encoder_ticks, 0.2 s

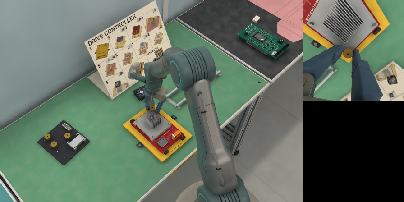R joints 17 38 105 8 33 35, 572 -149 52, 10 5 -99, 85 51 11, 31. Torso joints 175. Base. Camera -120 407 1273, 46 -38 -80, -63 -78 1
2245,2481,3242,2138,2418,2448,31,175,0,0,2048

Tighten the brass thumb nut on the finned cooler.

2249,2487,3231,2163,2458,2083,31,175,0,0,2048
